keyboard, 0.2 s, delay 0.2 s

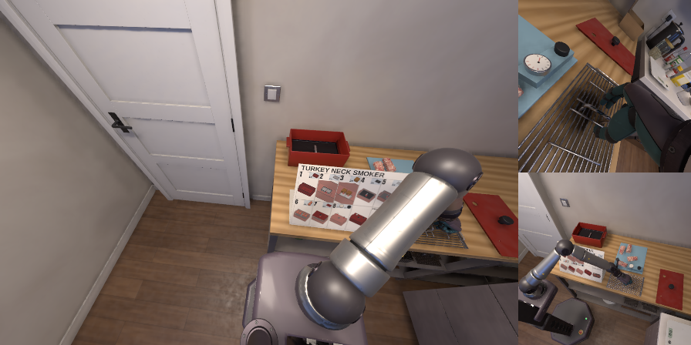R 757 746 278, 0 100 0, 100 0 -10, 44, tips 15 18 124, 23 76 126, 6 76 125, -10 40 66, -21 39 60. Base. Camera 792, 0 80 60, 100 0 0

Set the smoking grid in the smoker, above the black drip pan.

> f2
